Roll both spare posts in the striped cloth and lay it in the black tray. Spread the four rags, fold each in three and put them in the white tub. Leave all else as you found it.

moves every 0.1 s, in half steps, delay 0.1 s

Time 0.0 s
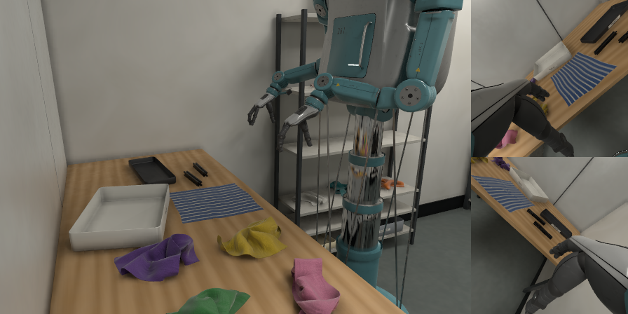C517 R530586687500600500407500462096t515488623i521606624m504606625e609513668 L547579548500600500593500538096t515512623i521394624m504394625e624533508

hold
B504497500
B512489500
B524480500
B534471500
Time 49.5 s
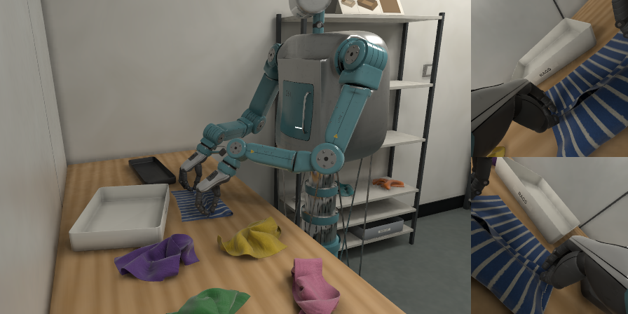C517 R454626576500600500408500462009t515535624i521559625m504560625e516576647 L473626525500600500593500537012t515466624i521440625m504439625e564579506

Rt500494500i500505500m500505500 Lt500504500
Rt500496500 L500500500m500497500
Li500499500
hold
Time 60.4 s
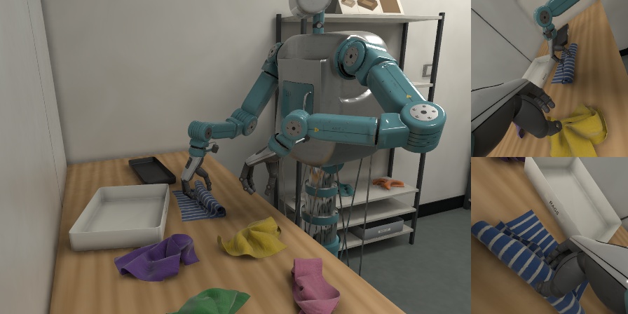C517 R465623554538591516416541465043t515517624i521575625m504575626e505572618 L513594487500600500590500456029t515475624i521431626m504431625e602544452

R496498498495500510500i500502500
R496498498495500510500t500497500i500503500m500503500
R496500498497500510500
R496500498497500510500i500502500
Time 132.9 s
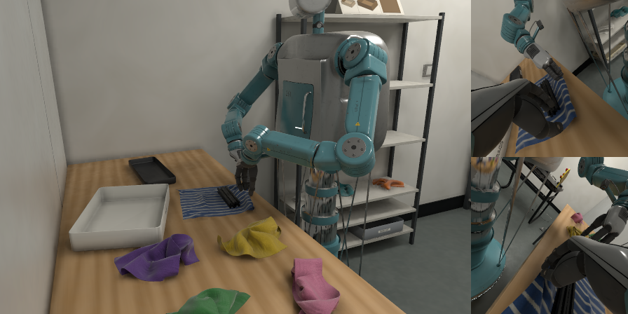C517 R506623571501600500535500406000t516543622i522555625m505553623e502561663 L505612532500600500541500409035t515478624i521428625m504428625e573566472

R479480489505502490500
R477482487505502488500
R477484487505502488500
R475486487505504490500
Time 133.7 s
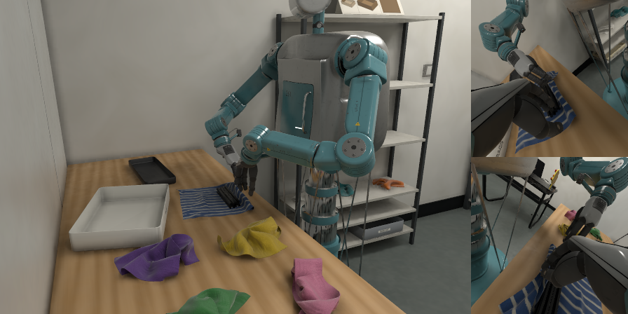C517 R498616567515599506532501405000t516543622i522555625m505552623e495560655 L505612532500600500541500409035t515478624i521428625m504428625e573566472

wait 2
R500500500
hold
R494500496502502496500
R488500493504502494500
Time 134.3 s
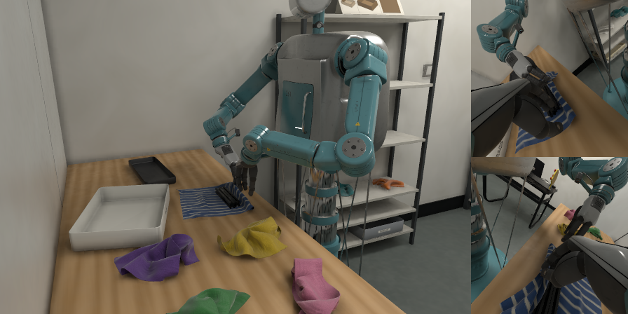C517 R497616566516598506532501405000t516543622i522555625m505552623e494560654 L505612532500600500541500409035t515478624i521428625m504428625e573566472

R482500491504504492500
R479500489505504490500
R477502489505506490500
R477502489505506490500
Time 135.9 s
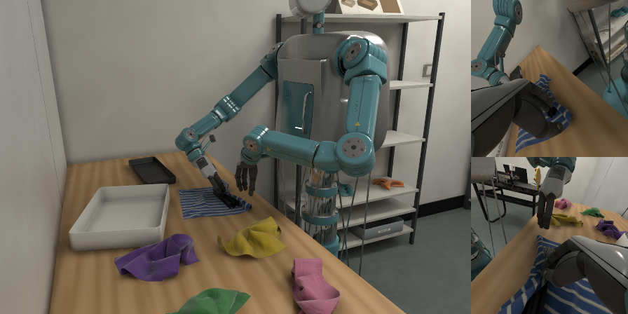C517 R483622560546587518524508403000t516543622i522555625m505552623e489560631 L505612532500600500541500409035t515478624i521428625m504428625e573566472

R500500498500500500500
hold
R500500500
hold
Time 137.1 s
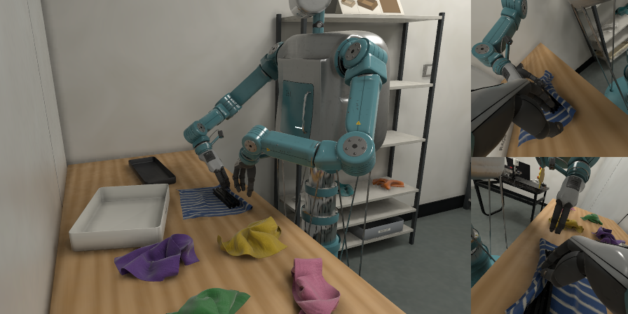C517 R487618561536592515524506403000t516543622i522555625m505552623e490559642 L504611530501600500544500410035t515478624i521428625m504428625e573565471

R533496514491494517500 L491496484500494500500
R535498516491494517500 L491496484500494502500
R535500518491492518500i498485493 L491496484500494502500
R535500518491492518500 L491496486500496500500
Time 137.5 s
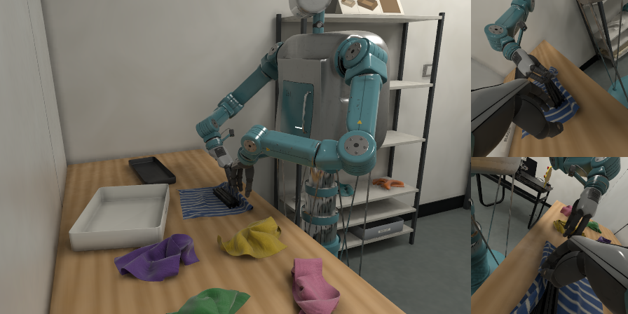C517 R494617564522597509528502404000t516543622i522555625m505552623e493559650 L502610526500600500548500412035t515478624i521428625m504428625e573564470

R535502518491494517500 L491496486500496500500
R533506516493496514500 L491498486500496500500
R531512516495496512500 L493498488500494500500
R529520515495496510500 L493498488
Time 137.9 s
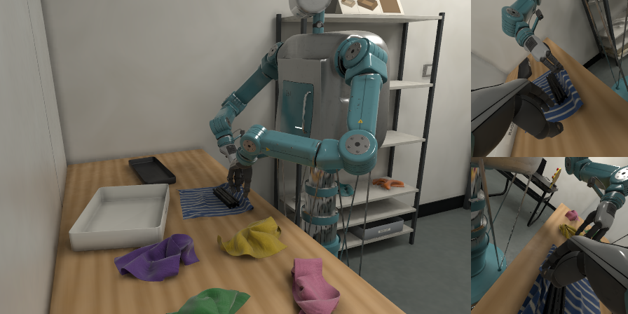C517 R500617568509600503531500405000t516544622i520555625m505552623e496559658 L500610523500600500551500414035t515478624i521428625m504428625e573564469

R525526513494496508500 L496498492500498500500
R523530513496496508500
R519530511498496508500
R516526507 L500500500
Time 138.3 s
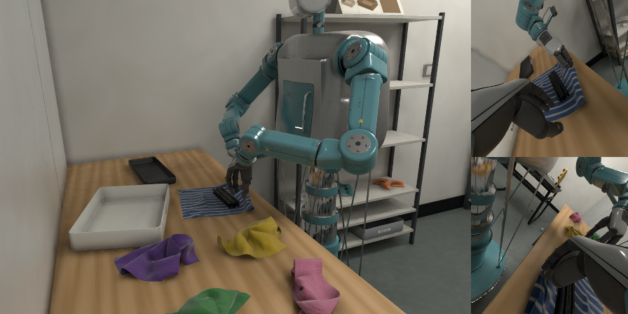C517 R505622571502600500534499406000t516544622i520555625m505552623e500560662 L499609521500600500553500415035t515478624i521428625m504428625e573563469

R512524505
R508524506
R506518504t502517493i499486494m500497499
R504508502t501508497i500492497m500500501
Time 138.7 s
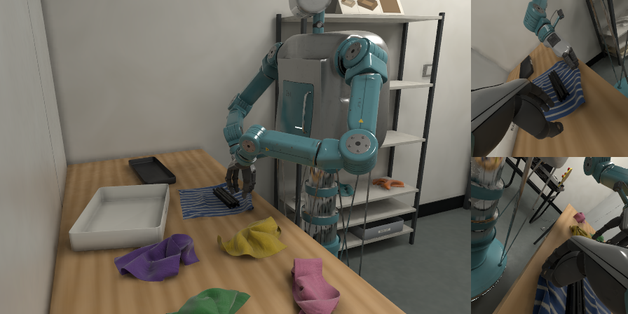C517 R508627572500600500535500406000t516544622i520555625m505552623e503562663 L499609521500600500553500415035t515478624i521428625m504428625e573563469

Rt500495501i501502500m500506502
Rt500490502i501504501m500507502
Rt500489502i500505500m500507501
Rm500503501
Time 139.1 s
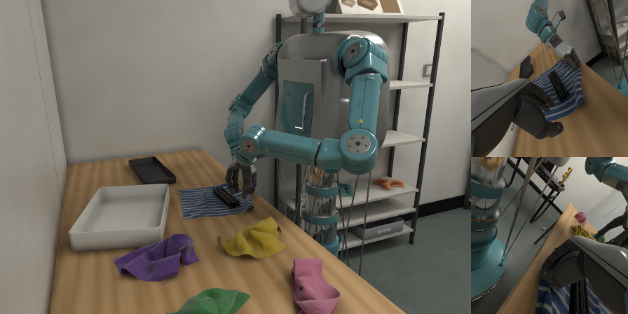C517 R509629572500600500535500406002t515540623i521557625m504557625e503562663 L499609521500600500553500415035t515478624i521428625m504428625e573563469

Rt500495501i500504500m500504500
hold
hold
hold
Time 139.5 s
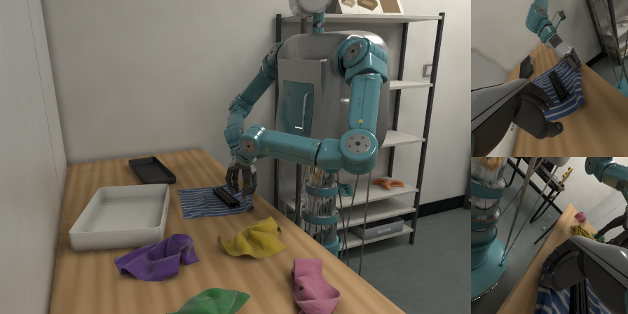C517 R509628572500600500535500406015t515532625i521562625m504562625e503562663 L499609521500600500553500415035t515478624i521428625m504428625e573563469

Rt500497500i500503500m500503500
hold
hold
hold
Rt500497500i500503500m500503500
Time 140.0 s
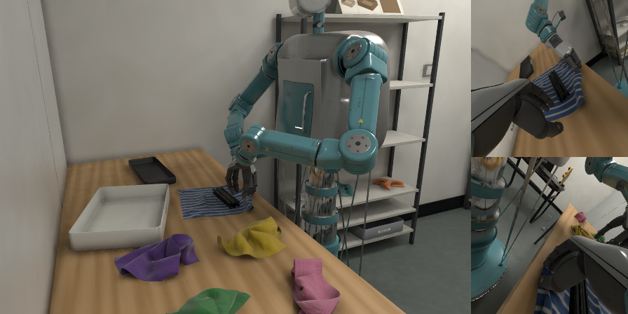C517 R508628572500600500535500406022t515528625i521565625m504565625e503562663 L499609522500600500553500415035t515478624i521428625m504428625e573563469

hold
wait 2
Rt500497500i500503500m500503500
hold
hold
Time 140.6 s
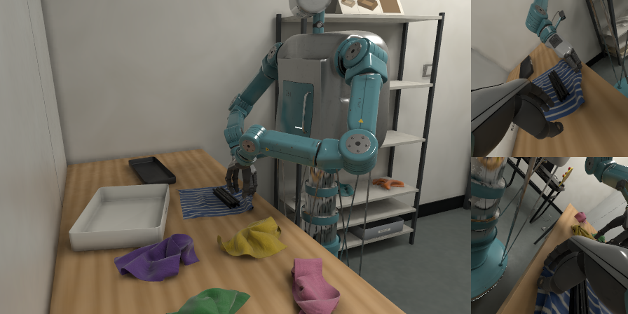C517 R508628572500600500535500406028t515526625i521568625m504569625e503562663 L499609521500600500553500415035t515478624i521428625m504428625e573563469

hold
Rt500496500i500503500m500503500
hold
hold
hold
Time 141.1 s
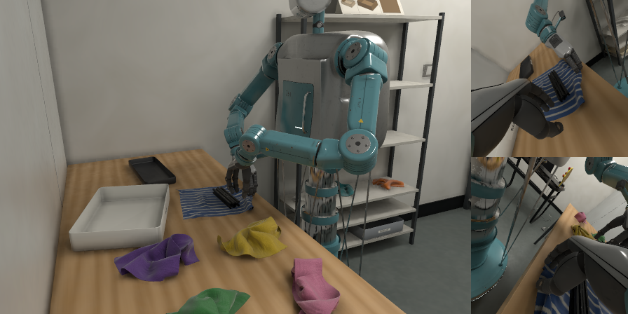C517 R508628572500600500535500406036t515521625i521572625m504573625e503562663 L499609521500600500553500415035t515478624i521428625m504428625e573563469

hold
hold
R498492500500506500500
R494474500500512500500
R492460500500518500500
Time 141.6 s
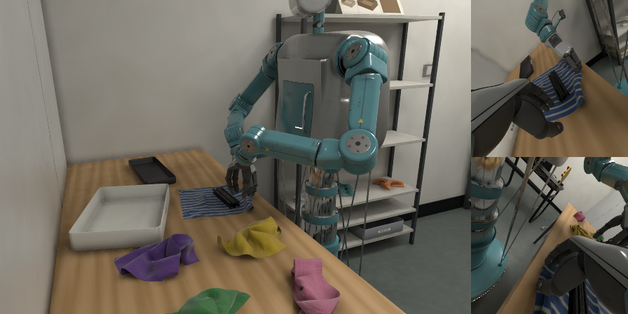C517 R508628572500600500534500406038t515520625i521573625m504574625e503562663 L499609521500600500553500415035t515478624i521428625m504428625e573563469

R492460500500522500500
R492468498500524500500i500501500m500501500
R490476497500528500500
R490480495500532500500t501498500i500502500m500502500
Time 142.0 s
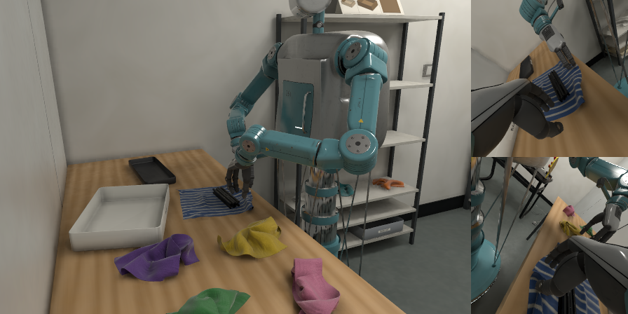C517 R506620572500600500517500401039t515520625i521574625m504574625e505561666 L499609522500600500553500415035t515478624i521428625m504428625e573563469

R490482495500532500500m500501500
R490484495500534500500t500498500i500502500m500502500
R490484493500536500500
R490486493500536500500t500498500i500502500m500502500
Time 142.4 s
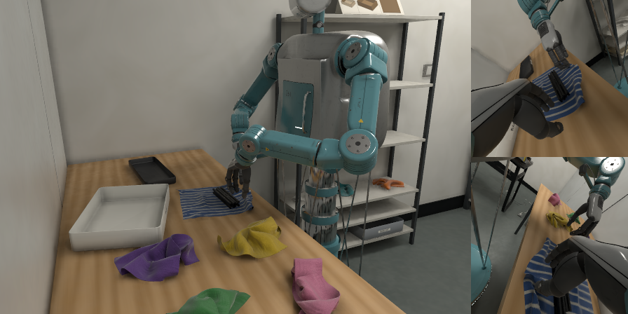C517 R504616571501600500493500400043t515518625i521576625m504576625e509564667 L499609521500600500553500415035t515478624i521428625m504428625e573563469

R488488493500536500500
R488490493500538500500t500497500i500502500m500502500
R487492491500538500500t500498500
R487494491500538502500t500498500i500502500m500502500
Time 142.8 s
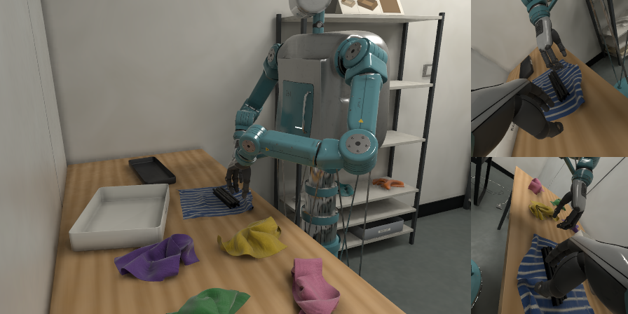C517 R502613569501600500466500406047t515516625i521578625m504578625e514568665 L499609521500600500553500415035t515478624i521428625m504428625e573563469

R485496491500538502500
R485498491500540500500t500498500i500502500
R485502489500538500500i500501500m500501500
R483502487500538502500i500501500m500501500
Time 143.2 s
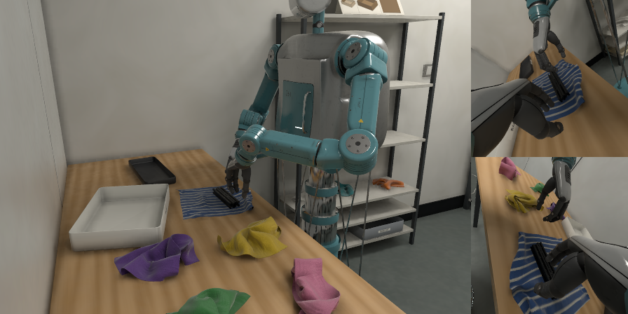C517 R499613567501600499441500419050t515514625i521579625m504579625e521573660 L499609522500600500553500415035t515478624i521428625m504428625e573563469

R483502487500536502500m500501500e522522465
R483504487500536502500t500499500i500501500m500501500
R483506487500534502500i500501500m500501500
R485506487500534500500t500498500i500501500m500501500
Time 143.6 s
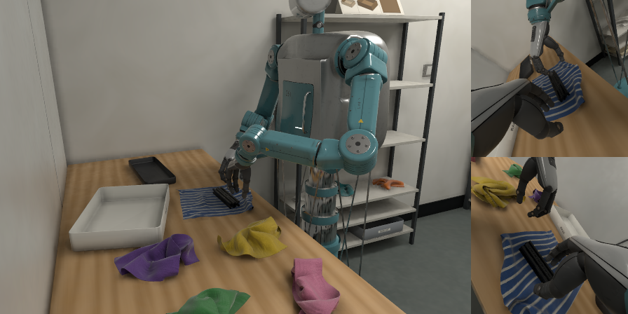C517 R495614565500600499422499437052t515513625i521580625m504580625e526578653 L499609522500600500553500415035t515478624i521428625m504428625e573563469

R485508487500532500500i500501500m500501500
R485508487500530502500i500501500m500501500
R485508489500528502500i500501500
R485508489500526500500i500501500m500501500
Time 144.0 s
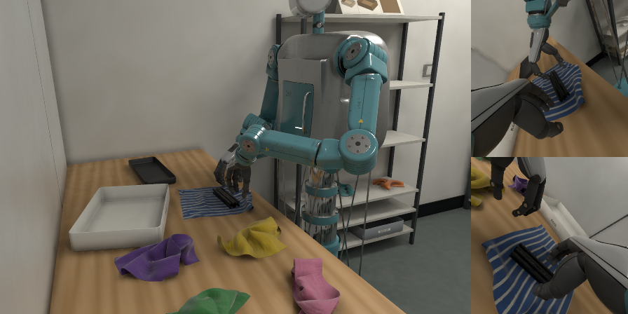C517 R492615562499600499411499454054t515512625i521581625m504581625e531582644 L499609521500600500553500415035t515478624i521428625m504428625e573563469

R487508489500524500500
R490506493500518502500
hold
hold
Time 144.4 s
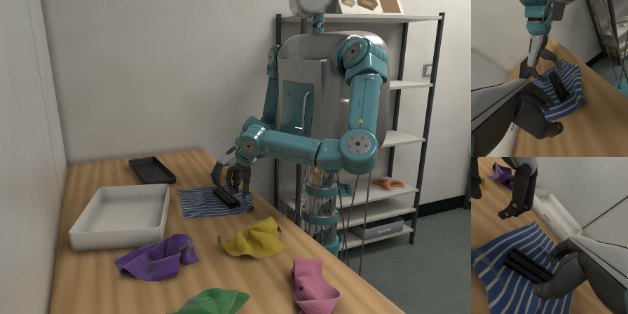C517 R489617560499600499405499470055t515512625i521582625m504582625e534583637 L499609521500600500553500415035t515478624i521428625m504428625e573563469

R500500500
hold
R500502498t500499500
R496508498500494500500
R492516496500488500500i500501500m500501500
R488522497500482500500
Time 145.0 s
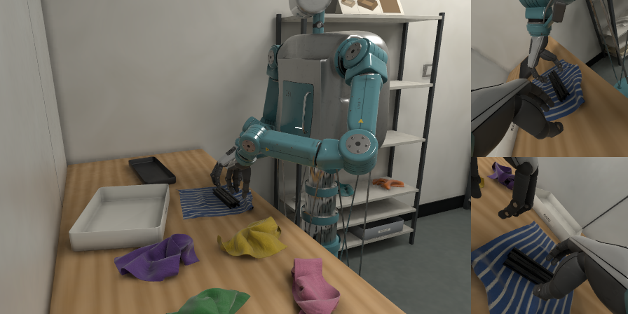C517 R489617560499600499405498470055t515512625i521582625m504582625e534583637 L499609521500600500553500415035t515478624i521428625m504428625e573563469

R490526497500480500500
R494528498
R498528498
R500526500498498500500
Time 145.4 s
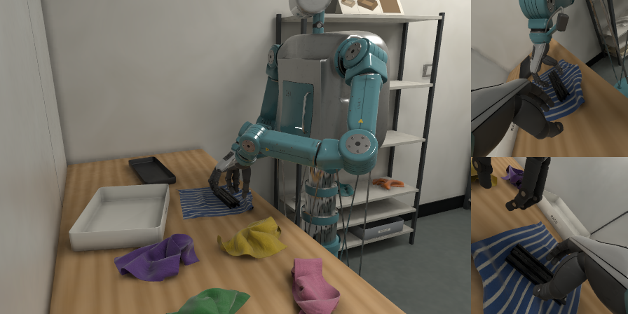C517 R487622559499600499409498458057t515511625i521583625m504583625e531582640 L499609522500600500553500415035t515478624i521428625m504428625e573563469

R500524500e496498506
R500514500
hold
hold
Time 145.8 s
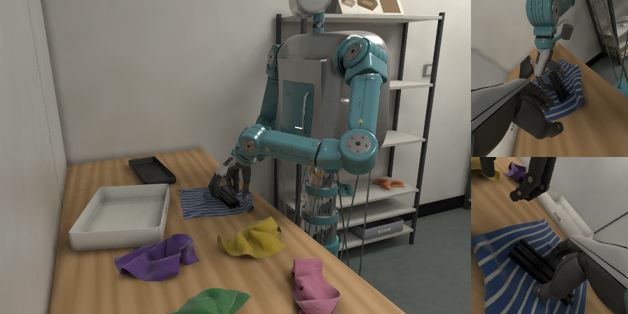C517 R487627559499600499410498457057t515511625i521583625m504583625e531582641 L499609522500600500553500415035t515478624i521428625m504428625e573563469

R500500500t500502500i500497500m500497500
Rt501504500m500499500
Rt500502500i500498500m500498500
Rt500504500i500497500m500498500
Rt500509499i500494500m500496500
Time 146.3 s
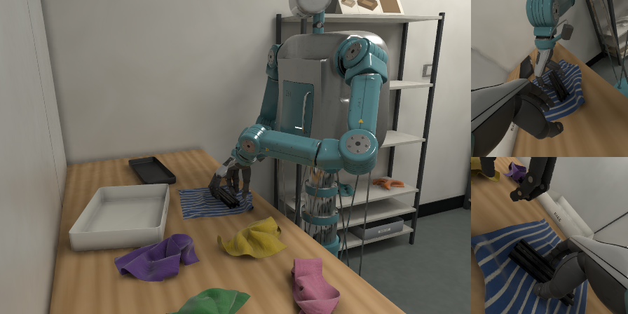C517 R487627559499600499410498457052t515514625i521580625m504581625e531582641 L499609521500600500553500415035t515478624i521428625m504428625e573563469

Rt500499500i500499500m500499500
Rt500505499i500496499m500497499
Rt500498500i500501500m500499500
Rt500502500i500498500m500497500
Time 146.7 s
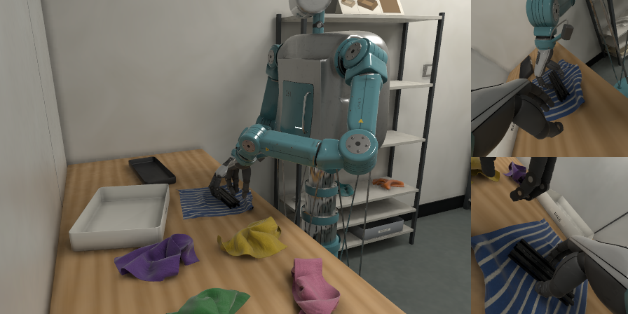C517 R487627559499600499410498457044t515518624i521576625m504578625e531582641 L499609521500600500553500415035t515478624i521428625m504428625e573563469

Rt500501500m500500501
Rt501507500i500495500m500498500
Rt501512498i500492499m500496499
Rm500496499
Rt501512497i499491498m500496499
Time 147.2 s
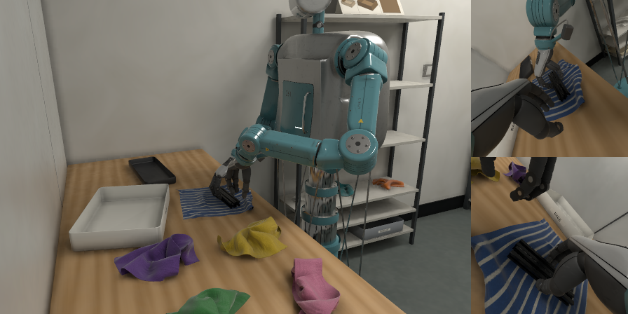C517 R487627559499600499410498457037t515523624i522574625m504575625e531582641 L499609521500600500553500415035t515478624i521428625m504428625e573563469

Rt501510498m500497499
Rt501512498i499490498m500495499
Rt500509499i500492499m500497500
Rt501514497i500489498m500495499
Rt501516496i500488498
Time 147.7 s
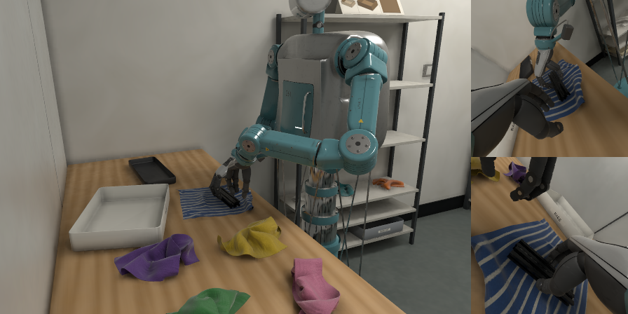C517 R487627559499600499410498457036t515523624i521573625m504574625e531582641 L499609521500600500553500415035t515478624i521428625m504428625e573563469

Rt501518496i499487498m500494499
hold
Ri499487497
Ri500487497
Rt502517496i500488497
Rt502516496
hold
Ri500489498m500495499
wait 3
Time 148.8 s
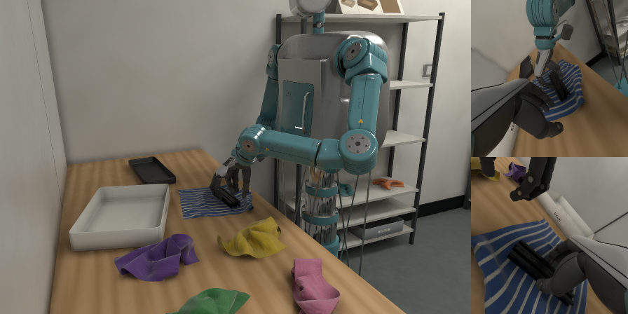C517 R487627559498600499410498457035t515523624i521572625m504573625e531582641 L499609521500600500553500415035t515478624i521428625m504428625e573563469

hold
hold
hold
Rt501515496
hold
hold
Rt501516496
Rt501517496i499488497
hold
Rm500495498
hold
Rt502518496
hold
hold
hold
hold
hold
Ri499488497
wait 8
Rt501518496
Ri500488497
hold
hold
hold
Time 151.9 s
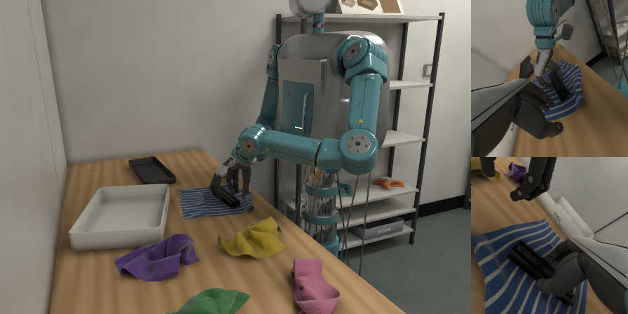C517 R487627559499600499410498457035t515523624i521572625m504573625e531582641 L499609521500600500553500415035t515478624i521428625m504428625e573563469

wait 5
Rt501515497i500490498m501496499
Rt501516496i500489498
Rt502518496i500488498m500495499
Ri499488497m500495499
hold
hold
hold
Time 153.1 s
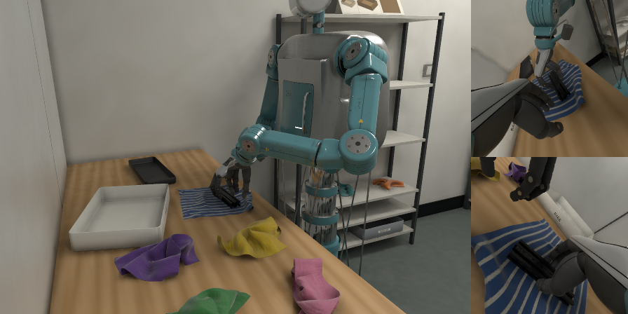C517 R487627559499600499410498457035t515523624i521572625m504573625e531582641 L499609521500600500553500415035t515478624i521428625m504428625e573563469

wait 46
R500492500
R498486500
R494482498
R494482498
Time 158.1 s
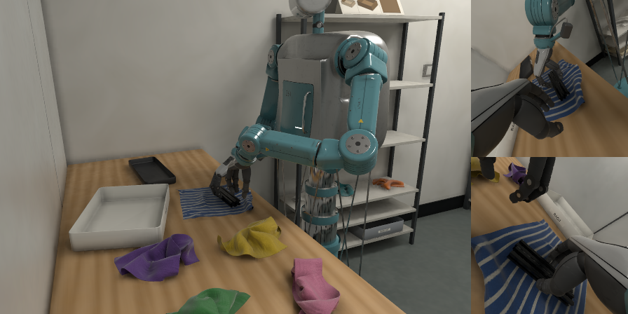C517 R487626559499600499410498457035t515523624i521572625m504573625e530582641 L499609521500600500553500415035t515478624i521428625m504428625e573563469

R492486496500504500500
R488492497500506500500
R484498497500508500500
R478498497500510500500
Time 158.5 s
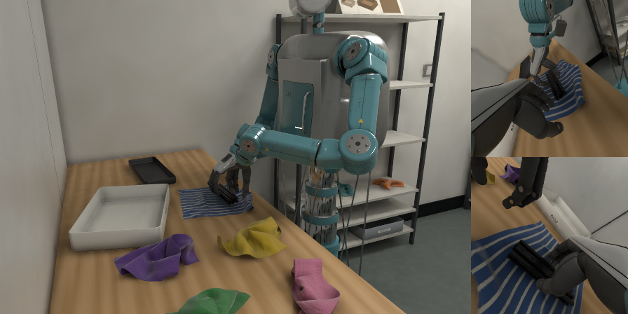C517 R485623558499600499409498459035t515523624i521572625m504573625e530582639 L499609521500600500553500415035t515478624i521428625m504428625e573563469

R474498495500510500500
R472498495500510500500
R470498496500512500500
R470500496500512500500
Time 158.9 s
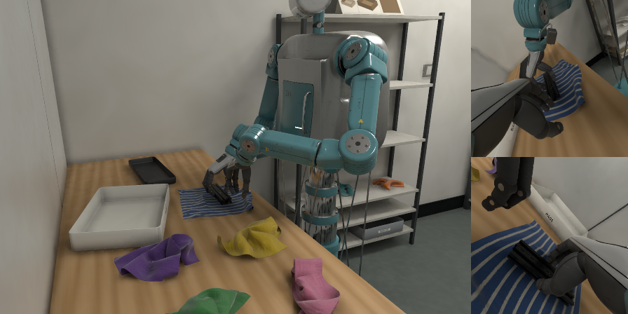C517 R480623558499600499406498466035t515523624i521572625m504573625e528582636 L499609521500600500553500415035t515478624i521428625m504428625e573563469

R474500495500510500500e481496485
R478498495500510500500e475494489
R482498497500510500500e478494493
R488500499500508500500e482496495
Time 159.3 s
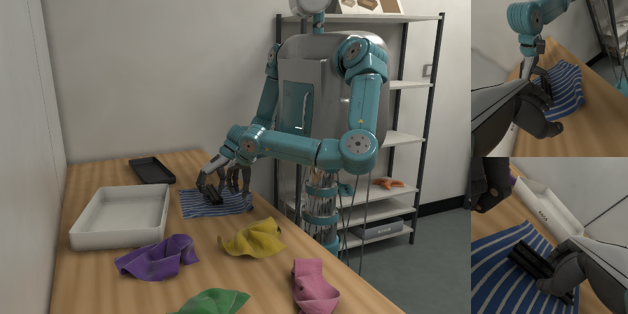C517 R474623557499600499404499474035t515523624i521572625m504573625e525581633 L499609521500600500553500415035t515478624i521428625m504428625e573563469

R492508500
R494514500
R498516500
R500516500t501514497i500491498m500496499
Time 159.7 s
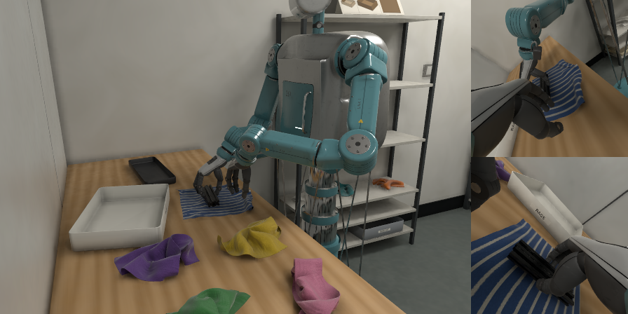C517 R472625557499600499403499477035t515523624i521572625m504573625e522581632 L499609522500600500553500415035t515478624i521428625m504428625e573563469

R500510500t500505500i500497500m500499500
Rt500499500i500501500m500501500
Rt500499500i500501500m500501500
Rt500498500i500502500m500502500
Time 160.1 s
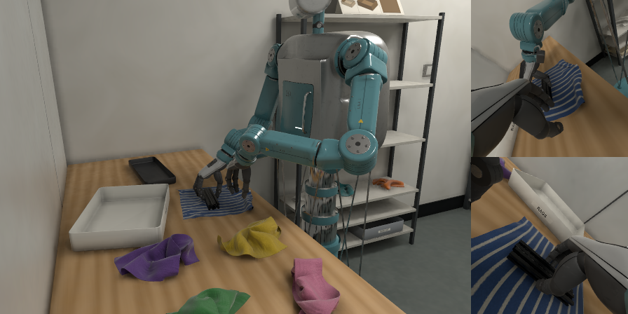C517 R472627557499600499403499477038t515521625i521573626m504574625e523581632 L499609521500600500553500415035t515478624i521428625m504428625e573563469

Rt500498500i500502500m500503500
R500500500t500494500i500506500m500506500
Rt500493500
Rm500503500
hold
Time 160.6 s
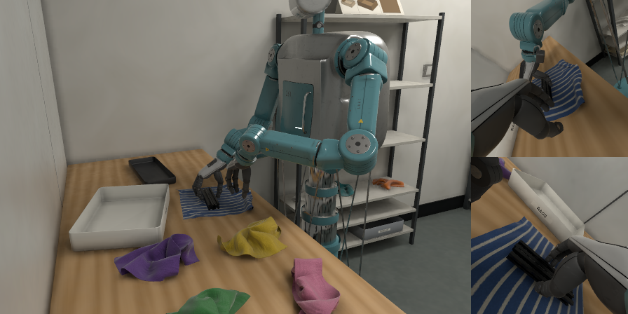C517 R472627557499600499403499477048t515516625i521579625m504580625e523581632 L499609521500600500553500415035t515478624i521428625m504428625e573563469

R500498500
R500488500
R500478502
R498472502
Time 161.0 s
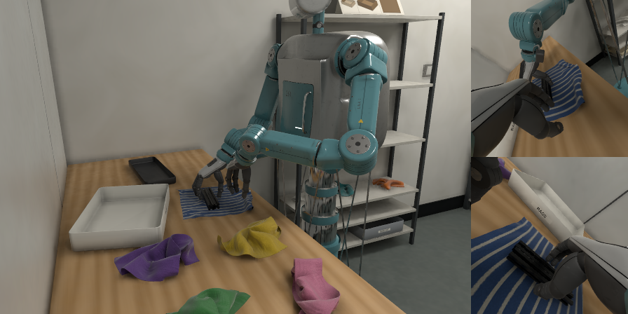C517 R472626557499600499403499477052t515513625i521580625m504580625e523581632 L499609521500600500553500415035t515478624i521428625m504428625e573563469

R498472502
R500472500
R500474502
R500484500
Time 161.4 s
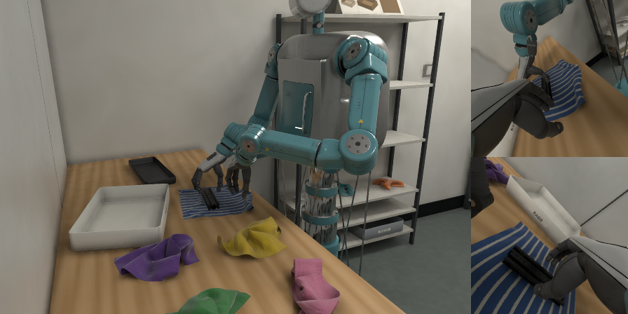C517 R472620557499600499403499477052t515513625i521580625m504580625e522581632 L499609521500600500553500415035t515478624i521428625m504428625e573563469

hold
hold
R500500500
hold
R496496502500496500500t501501500m500499500 L494500500
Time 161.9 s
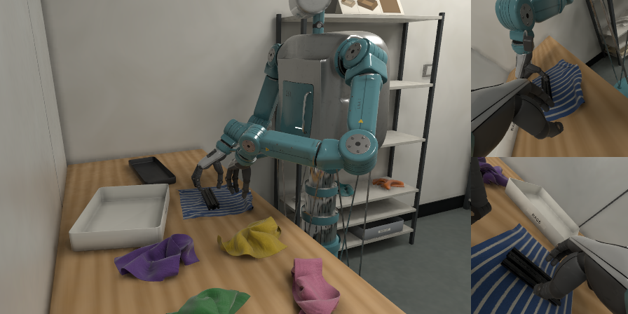C517 R472618557499600499403499477052t515513625i521580625m504580625e522581632 L499609521500600500553500415035t515478624i521428625m504428625e573563469

R490492507500486500500 L486500501
R487488513500480500500t500502500i500499500 L480500501500502500500
R485488515500476500500t500501500m500499500 L476502501500504500500
R485486515500472500500t500502500 L472502501500504500500t500501500i500499500
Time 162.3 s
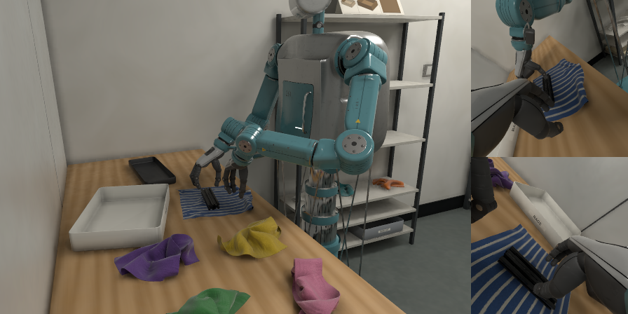C517 R470616559499600499406499467050t515514625i521580625m504579625e519580635 L496609522500600500552500415035t515478624i521428625m504428625e571563470

R483486515500470498500t500506499i500496499m500498499 L470502500500504500500
R481486517500470498500t500502500i500499500m500499500e464476540 L468502502500504500500
R481486517500468500500t500506500i500496500m500497500 L468504502500504500500
R481490517502466500500t500500501i500500501m500500501 L468504504500504500500m500499500
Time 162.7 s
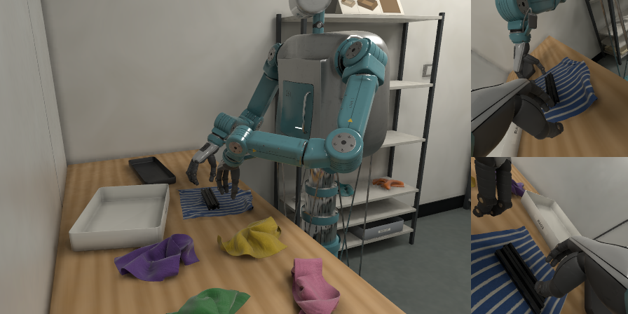C517 R466613562499600499415499448045t515518624i521577625m504578625e513576643 L490610522500600500549500413036t515479624i521427625m504428625e565563472

R479492515500466498500t500504500i500497500m500499500 L466504502500504500500
R479494517500464498500t500499500i500499500m500498500 L464504502500506500500
R479496517500464500500 L464506504
R479500517500462500500 L464506506498504502500t500501500
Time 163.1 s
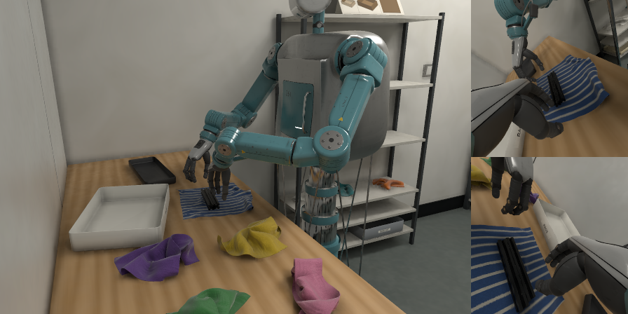C517 R462612566500600500431500428041t515520625i521575625m504576625e506570650 L482611522501600500546500411037t515479624i521427625m504427625e558562476

R479502517500462500500 L462506506498504502500
R479502517500462500500 L460506504500506502500
R481504517500462500500 L462506506500504502500
R479504515500462500500t500501500i500499500 L462506508498504504500
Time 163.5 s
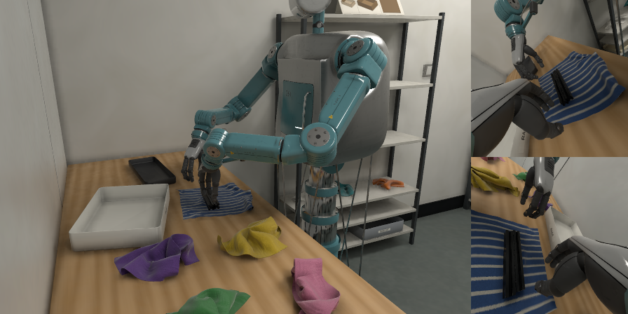C517 R459612569500600500450500413041t515519625i521575625m504575625e500564656 L475612524500600500544500410037t515480624i521427625m504427625e551561480

R479506515500462500500 L460508510498504504500
R481506515500462500500m500499500 L458510510498504504500
R481508515500462500500 L460510510498504504500
R481508513500462500500 L464510510
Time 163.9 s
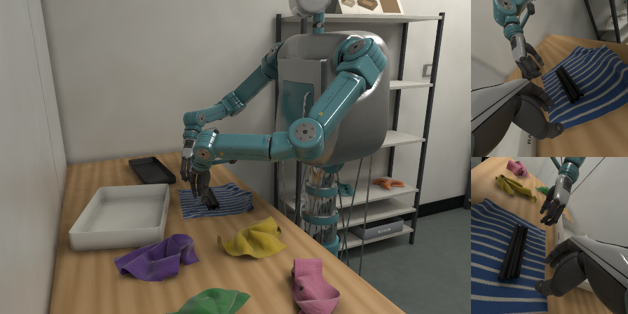C517 R454613572500600500479500402040t515519625i521574625m504575625e495558657 L466614526497600499541500409038t515480624i521427625m504427625e544559486

R483510513500462500500 L466512508498502504500
R483512511500464502500 L470514506498504504500
R482512509500464502500 L474514505498504504500
R482512509500466500500t500501500i500499500m500499500 L478514505
